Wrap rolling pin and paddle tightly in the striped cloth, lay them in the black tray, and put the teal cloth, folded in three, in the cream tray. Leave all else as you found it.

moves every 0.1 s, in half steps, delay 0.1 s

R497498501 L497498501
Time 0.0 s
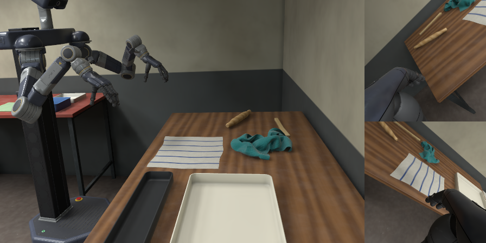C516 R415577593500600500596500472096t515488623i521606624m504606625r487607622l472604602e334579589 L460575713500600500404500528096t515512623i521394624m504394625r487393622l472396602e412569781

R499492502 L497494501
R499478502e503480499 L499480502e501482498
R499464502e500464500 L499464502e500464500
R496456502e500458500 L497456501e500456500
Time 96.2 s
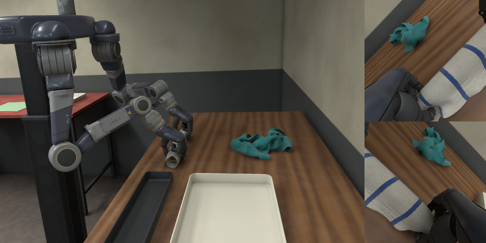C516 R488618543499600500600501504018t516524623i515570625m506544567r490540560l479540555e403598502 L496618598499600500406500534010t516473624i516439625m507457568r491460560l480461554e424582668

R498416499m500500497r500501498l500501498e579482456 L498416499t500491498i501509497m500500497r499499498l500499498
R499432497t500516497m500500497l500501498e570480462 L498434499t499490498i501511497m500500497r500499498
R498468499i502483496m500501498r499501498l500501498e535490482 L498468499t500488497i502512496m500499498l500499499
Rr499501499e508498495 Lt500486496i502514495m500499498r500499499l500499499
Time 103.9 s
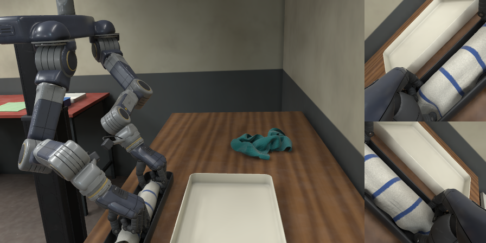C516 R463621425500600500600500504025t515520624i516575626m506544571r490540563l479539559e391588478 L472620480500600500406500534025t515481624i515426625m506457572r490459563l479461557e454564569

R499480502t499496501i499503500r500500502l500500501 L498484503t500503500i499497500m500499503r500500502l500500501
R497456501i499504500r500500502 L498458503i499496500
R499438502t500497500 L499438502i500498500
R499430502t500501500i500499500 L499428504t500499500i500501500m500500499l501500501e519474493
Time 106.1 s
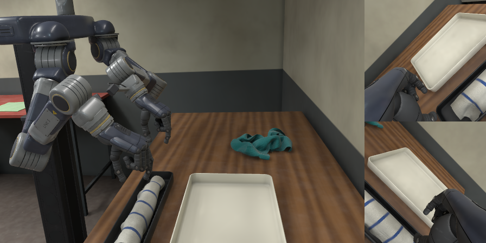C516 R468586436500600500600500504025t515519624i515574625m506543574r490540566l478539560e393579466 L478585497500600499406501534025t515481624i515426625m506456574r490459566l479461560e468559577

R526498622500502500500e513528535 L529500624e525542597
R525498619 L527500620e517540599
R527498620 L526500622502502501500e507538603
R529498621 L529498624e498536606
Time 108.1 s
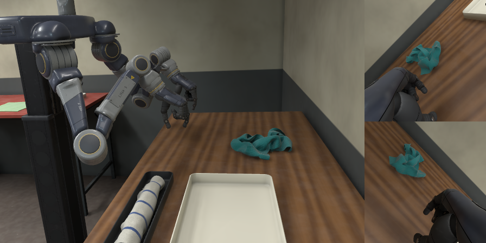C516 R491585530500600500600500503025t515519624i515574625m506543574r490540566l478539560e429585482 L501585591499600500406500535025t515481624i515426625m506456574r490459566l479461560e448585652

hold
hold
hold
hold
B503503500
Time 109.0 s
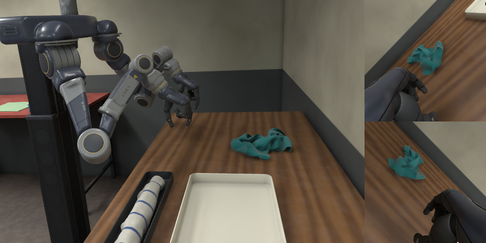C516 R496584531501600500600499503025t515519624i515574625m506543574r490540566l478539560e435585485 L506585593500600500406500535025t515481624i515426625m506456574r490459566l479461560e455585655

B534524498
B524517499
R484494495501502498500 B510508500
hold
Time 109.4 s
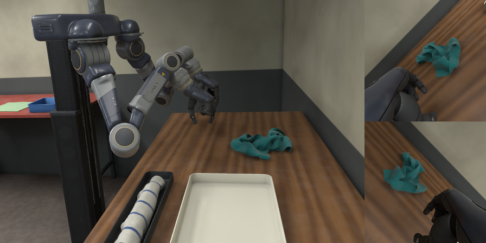C516 R516586541499600499600501502025t515519624i515574625m506543574r490540566l478539560e451585493 L526586602499600499407499536025t515481624i515426625m506456574r490459566l479461560e472585663

hold
R497500498
hold
hold
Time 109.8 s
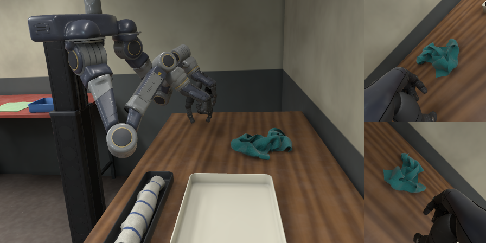C516 R513585540500600500600500502025t515519624i515574625m506543574r490540566l478539560e450585493 L523585601500600500407500536025t515481624i515426625m506456574r490459566l479461560e472585663

hold
hold
hold
hold
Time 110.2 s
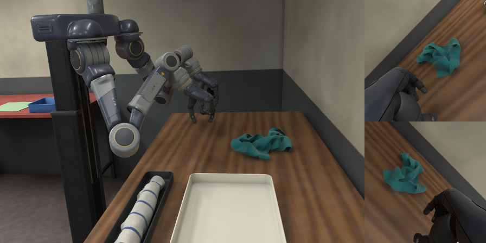C516 R514585540500600500600500502025t515519624i515574625m506543574r490540566l478539560e451585493 L524586602499600500407500536025t515481624i515426625m506456574r490459566l479461560e472585663

R549516501500508500500 L531516477500508500500
R602534502500516500500t500505500i500496500m500500499l501500499 L565532454500516500500t500499500
R619540504500518500500t500501500i500499500m500501500l501500500 L576540445500518500500
R618540502500518500500t500505500i500496500m500500499l500500499e556472513 L574540445500518500500i500502500
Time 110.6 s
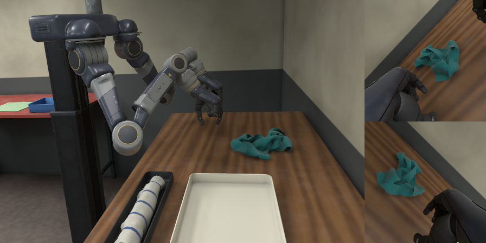C516 R525589540500600500600500496024t515520624i515574625m506543574r490540566l479539560e456583494 L531589597499600500409499541025t515481624i515426625m506456574r490459566l479461560e476584662

R612542501501518498500t500499500i500501500m500500501l500500501e557470515 L570542448499518497500i500501500
R609546501499516497500t501500500e554470523 L567544448499518497500t500499500
R605554504499516497500t500499500i500500501e553472532 L566552450498516499500
R599562502501516498500i500501500 L561562454498514499500i500501500
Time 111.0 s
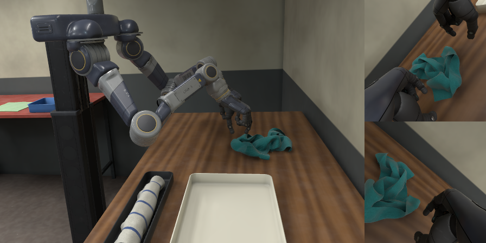C516 R550599541498600500599501483021t515522624i515573625m506543574r490540566l479539560e468577499 L547599585499600501415499553024t515480624i515427625m506456574r490459566l479461560e485580657

R571570501501512498500t500505499i500495499m500500499l500500499 L543572466499510497500
R538572501t500501500i500498500m500501500 L524572482499506497500e498506484
R512566500499502497500 L505564492e490510493
R500552500499502497500 L497552498
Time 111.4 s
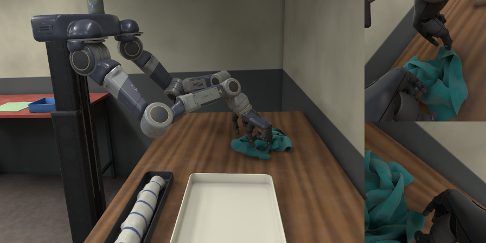C516 R567614541498600500597502475018t515524624i515570625m506543574r490540566l479539560e475574506 L558614578499600501420499560023t515479624i515427625m506456574r490459566l479461560e488579652

R497530501 L496530499
Rt500499500
hold
hold
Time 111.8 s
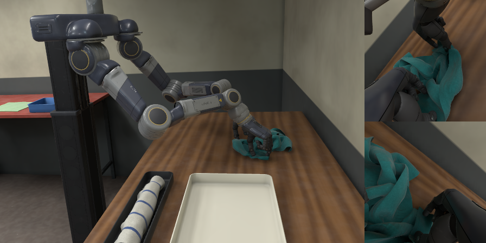C516 R567621541499600500597501474020t515523624i515571626m506544574r490540566l479539559e474575507 L558621577500600500420500560023t515479624i515428625m506456574r490459566l479461560e486581651

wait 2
Ri500501499
R497502501 L497506501i499500500
R497506501t500499501
R498508499
R497510501t500503500i500498500 Lt500496500i500503500
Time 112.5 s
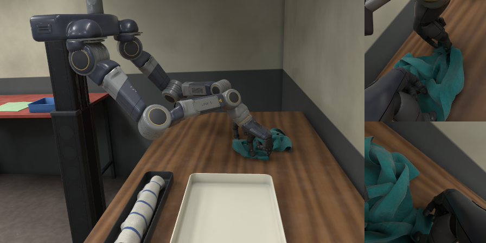C516 R567622541499600500597501474020t515522624i515571625m506544574r490540566l479539559e474576507 L558621577500600500420500560022t515479624i515428625m506456574r490459566l479461560e486581651

Rt501510498i501492499m500499497r500500498l500501498 L499506502t500495500i500504500
R498510499t502516496i502485497m500500497r500500497l501500497 Lt500495500
Rt502517496i502485497m500500497l501501497 Lt499496500i500504500
Rt501513497i501488497m500500497r500500497l501501498 Lt499496500i500504500
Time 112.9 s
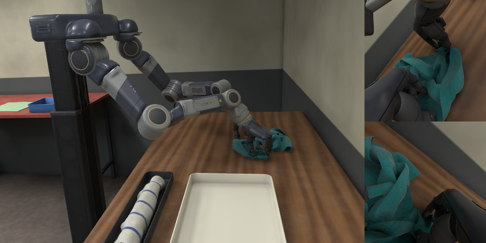C516 R567622541499600500597501474010t515529623i516565624m506544572r490540564l479539558e474576507 L558621577500600500420501560017t515475624i515430625m506456574r490459566l479461560e486581651

Rt500508498i500493498m500500497r500500497l501500498 Lt500496500i500504500
R497508501t500507498i500493498m500500497l500500498 Lt500496500i500504500
Rt501508498m500500497r500500497l500500498 Lt500496500i500504500
Ri501492498m500500497l500500498 Lt500496500i500504500
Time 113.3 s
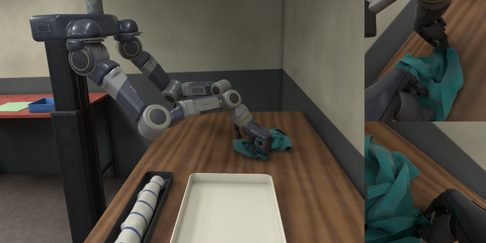C516 R567622541500600500597501474000t516537621i516557622m507544569r490540561l479540555e474576507 L558621577500600500420501560011t515470624i515433625m506456574r490459566l479461560e486581651

R498510499t500509498m500500497r500501497l500501498 L497506501t500496500i500504500
Rm500500497l500501498 Lt500496500i500504500
Rt501510497i502491497m500500497 Lt500496500i500504500
Rm500501498r499501498l500501499 Lt500496500i501504500
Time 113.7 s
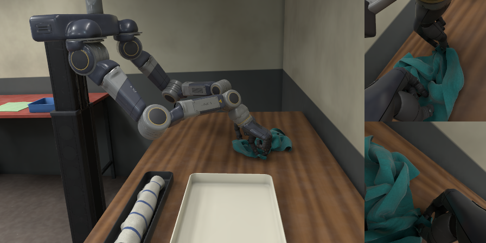C516 R567622541500600500597500474000t516538622i516557623m507544565r490541558l479541552e474576507 L558621577500600500420500560004t515465624i515437625m506456574r490459566l479461560e486581651

Rl500501499 L497508501t500496500i501504500
Ri501491497m500501499 Lt500495500i501505500
Rr500502499 Lt500495500i499500500
Lt500494500
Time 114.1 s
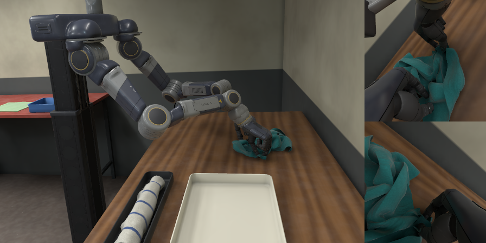C516 R567622541500600500597500474000t516538622i517557623m507545563r490542556l478542551e474576507 L558621577501600500420501560001t515463625i516438626m506456574r490459566l479461560e486581651

Lt500492499i500500499
Rt501510497i502490497 Lt500492499
Lt500491497i501508498l500500499
Lt501486494i502515496m500500497r500500497l500500497
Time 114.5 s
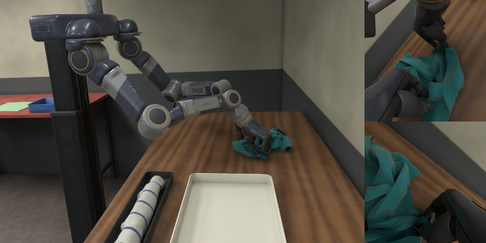C516 R567622541500600500597500474000t516538622i517556623m507545562r490543556l478542551e474576507 L558621577500600500420500560000t515460626i515436626m506456574r490459566l479461560e486581651

R497510501t500511497 Lt502481491i504521493
Lm500500497r500500497
Ri501490496 Lt501485494i503518494m500500497r500500497l501500498
R498510499t500512496i501489496 L499508502m500500497l501499498
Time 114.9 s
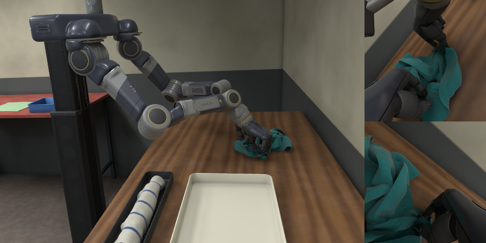C516 R567622541500600500597500474000t516538623i517556623m507545562r490543556l478542551e474576507 L558621577500600500420500560000t516456624i517439625m506456571r490459563l479460557e486581651

L500508500m500500497r500500497l501499498
R501512498 Lm500500497r500500497l500500498
Lm500500497l500500498
L502508501m500500497r500499497l500500498
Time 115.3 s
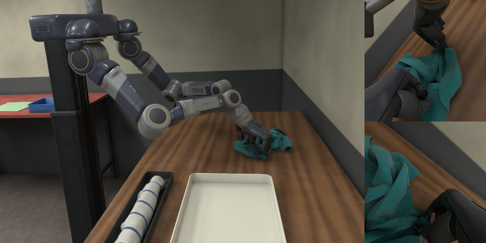C516 R567622541500600500597500474000t516538623i516556623m507545562r490543556l478542551e474575507 L558621577500600500420500560000t516456624i516440625m507456567r490459559l479460554e487580651

R501510498 Lm500500497l500499498
Lm500500497
L502508501m500499498r499499499l500499499
Ll500499499
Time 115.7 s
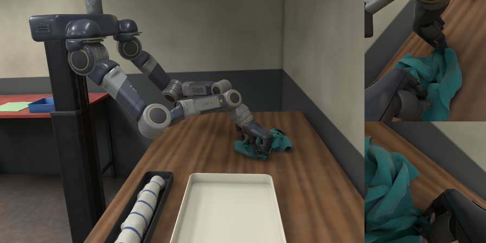C516 R568622541500600500597501474000t516538623i516556623m507545562r490543556l478542551e474575508 L559621577500600500420500560000t516456624i516440625m507456564r490459557l479459552e487580651

R501510498 L500506500m500499499r500499499
L500508500r500499499
R501510498 L503508499
hold
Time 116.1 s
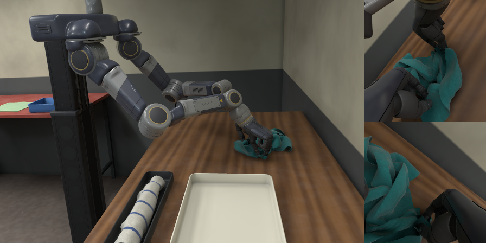C516 R568622541500600500597501474000t516538623i516556623m507545562r490543556l478542551e475575508 L559621576500600500420500560000t516456624i516440625m507455563r490457556l478458551e487580650

hold
L499508502
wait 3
R491484499 L492484502
R484460499 L483460504
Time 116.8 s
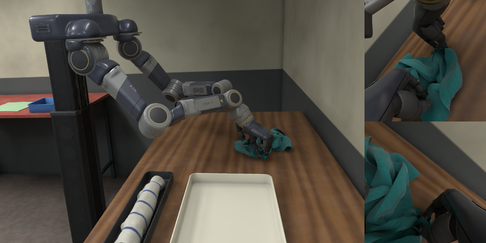C516 R567621541499600500597501474000t516539623i516555623m507545562r490543556l478542551e474575507 L558620576500600500420499560000t516456624i516440625m507455563r490457556l478458551e487580651

R483442501 L482446502
R481440504i502489496 L481444504
R486462503 L486464503
hold
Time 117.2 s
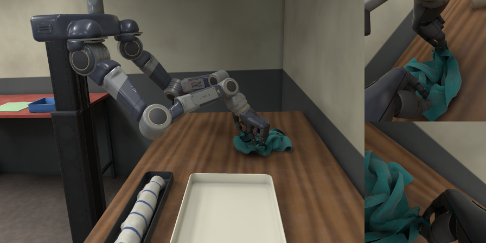C516 R565611542500600500597500474000t516539623i516555623m507545562r490543556l478542551e474575506 L556610577500600500420500560000t516456624i516440625m507455563r490457556l478458551e488579652

hold
hold
hold
R496498499
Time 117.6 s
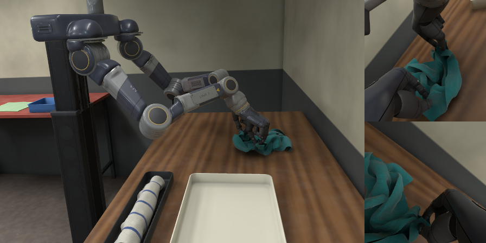C516 R565610542499600500596501474000t516539623i517555623m507545562r490543556l478542551e474574505 L556610577499600500420499560000t516456624i516440625m507455563r490457556l478458551e488579652

L496498499
L495498497
hold
hold
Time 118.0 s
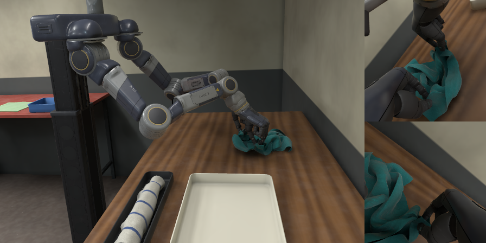C516 R564610542499600500596501474000t516539623i517555623m507545562r490543556l478542551e474575505 L555610577499600500420499560000t516456624i516440625m507455563r490457556l478458551e488579652

hold
R491462499501484496500 L507458507498498496500
R483424496501470491500e492490464 L517418514495494492500e526472512
R483410494499466490500t500512496 L519402515495492492500
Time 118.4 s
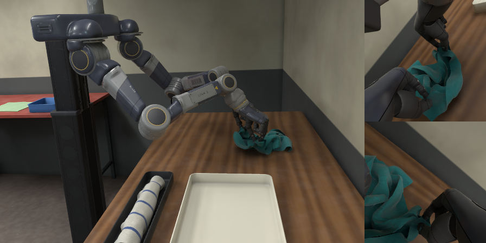C516 R563602541503600501599498485000t517539623i517555623m507545562r490543556l478542551e473574501 L558601578502600499419503558000t516456624i516440625m507455563r490457556l478458551e490576653

R485412493498466492500 L517404514494494494500
R488410492500468493500 L519406515494494494500
R490406493500470493500 L521408516496494495500
R492404495500474493500i502488496e515462474 L521408516497494493500e533452505
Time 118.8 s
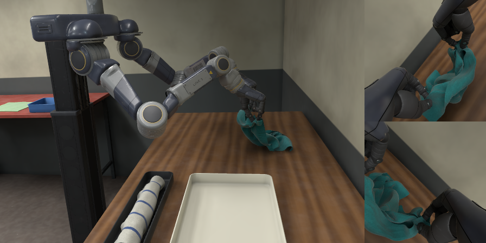C516 R561582540509600501599491510000t517539623i516556624m507545562r490543556l478542551e474569495 L563580581507600495416509554000t516456624i516440625m507455563r490457556l478458551e497568654

R493404496502478494500e520456477 L519408515497496493500e532450506
R493402496502486494500t500512495e523454484 L517410514496498495500e529452502
R495402497502492494500t500513495i502488495e526452489 L518414512496498495500
R498402496501496496500e528448494 L517418514496498495500
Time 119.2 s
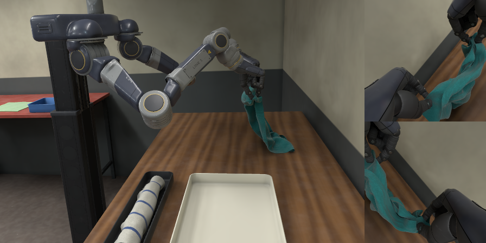C516 R560563539513599503597486521000t517539623i516555624m507545562r490543556l478542551e477561491 L567562584511599493415513552000t516456624i516440625m507455563r490457556l478458551e502560655

R501404496501498496500e529444500 L517420514498500496500
R503404495501500496500e528442501 L516422513498500496500
R506404494502500497500e528438504 L514424511498500496500
R509402494502500497500e528432509 L514428511498500496500
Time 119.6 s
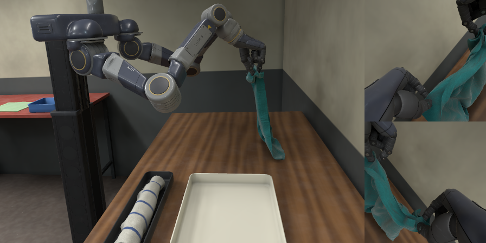C516 R561541538517599504596483522000t517539623i516555624m507545562r490543556l478542551e483549491 L571545587514599491416517551000t516456624i516440625m507455563r490457556l478458551e507549655

R512402493501500496500e524432511 L514430511498500496500
R514404493501500496500e520428510 L513432513498500496500
R516406494 L513434513
R519404493499500497500 L512438510499500497500
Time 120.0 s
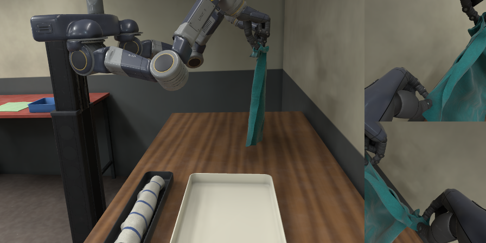C516 R565520536519598505595480522000t517539623i516555624m507545562r490543556l478542551e489533492 L575529589516598489416520551000t516456624i516440625m507455563r490457556l478458551e511539654

R518412495 L511444509
R509446497501502498500 L506466506
hold
R498498496
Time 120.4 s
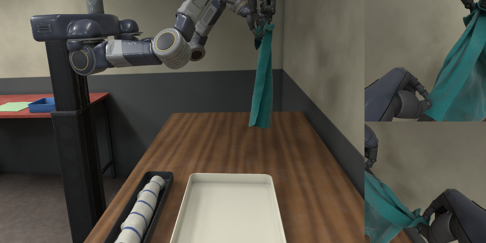C516 R568505536520598505595480522000t518539623i516555624m507545562r490543556l478542551e491519497 L577520591517598489416520551000t516456624i516440625m507455563r490457556l478458551e512531652

hold
hold
hold
hold
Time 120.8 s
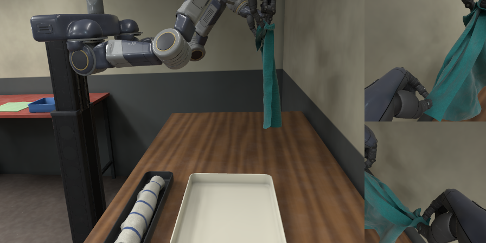C516 R568505535520598505595479522000t518539623i516555624m507545562r490543556l478542551e491519497 L577520591517598489416520551000t516456624i516440625m507455563r490457556l478458551e512531652

hold
hold
hold
hold
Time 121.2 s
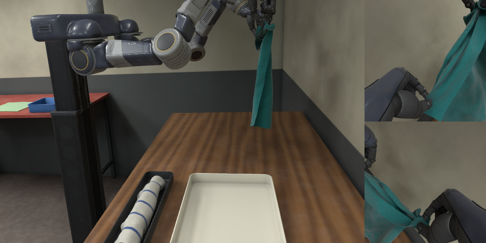C516 R568505535520598505595479522000t518539623i516555624m507545562r490543556l478542551e491519497 L577520591517598489416521551000t516456624i516440625m507455563r490457556l478458551e512531652

hold
hold
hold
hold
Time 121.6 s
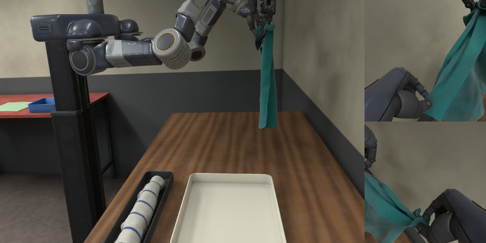C516 R568505535520598505595479522000t518539623i516555624m507545562r490543556l478542551e491519497 L577520591517598489416520551000t516456624i516440625m507455563r490457556l478458551e512531652

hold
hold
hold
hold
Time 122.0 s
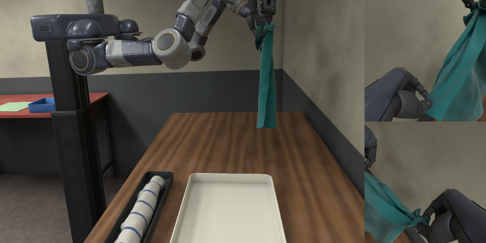C516 R568505535520598505595479522000t518539623i516555624m507545562r490543556l478542551e491519497 L577520591517598489416520551000t516456624i516440625m507455563r490457556l478458551e512531652

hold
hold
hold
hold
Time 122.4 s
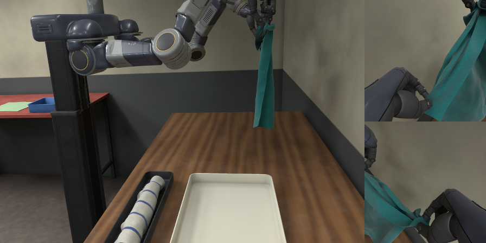C516 R568505535520598505595479522000t518539623i516555624m507545562r490543556l478542551e491519497 L577520591517598489416520551000t516456624i516440625m507455563r490457556l478458551e512531652

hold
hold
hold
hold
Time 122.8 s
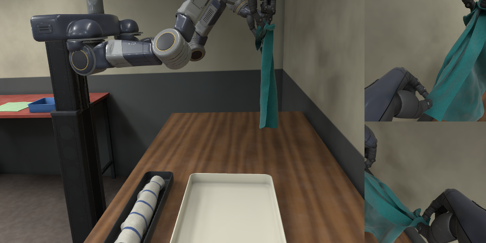C516 R568505535520598505595479522000t518539623i516555624m507545562r490543556l478542551e491519497 L577520591517598489416520551000t516456624i516440625m507455563r490457556l478458551e512531652

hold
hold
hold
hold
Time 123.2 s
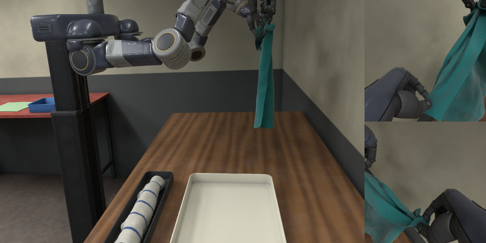C516 R568505535520598505595479522000t518539623i516555624m507545562r490543556l478542551e491519497 L577520591517598489416520551000t516456624i516440625m507455563r490457556l478458551e512531652

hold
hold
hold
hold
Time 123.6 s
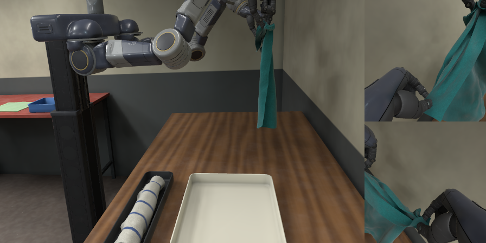C516 R568505535520598505595479522000t518539623i516555624m507545562r490543556l478542551e491519497 L577520591517598489416520551000t516456624i516440625m507455563r490457556l478458551e512531652

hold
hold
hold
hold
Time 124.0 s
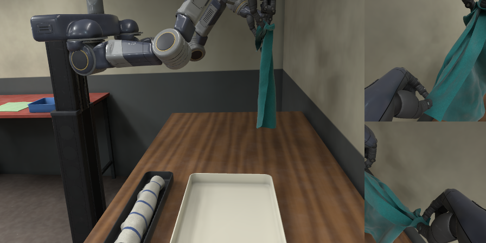C516 R568505535520598505595479522000t518539623i516555624m507545562r490543556l478542551e491519497 L577520591517598489416520551000t516456624i516440625m507455563r490457556l478458551e512531652

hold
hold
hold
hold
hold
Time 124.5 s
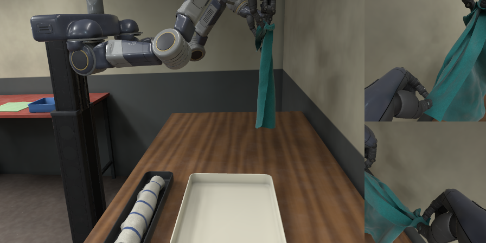C516 R568505535520598505595479522000t518539623i516555624m507545562r490543556l478542551e491519497 L577520591517598489416520551000t516456624i516440625m507455563r490457556l478458551e512531652

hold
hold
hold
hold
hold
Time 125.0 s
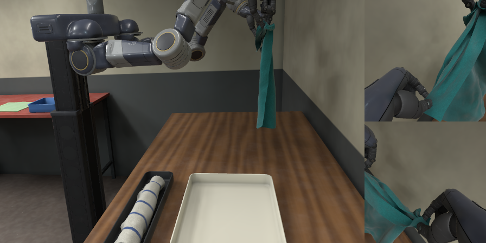C516 R568505535520598505595479522000t518539623i516555624m507545562r490543556l478542551e491519497 L577520591517598489416520551000t516456624i516440625m507455563r490457556l478458551e512531652

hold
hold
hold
R490546501501504491500 L489530502495494492500
R480592501503508485500 L478560505494490487500
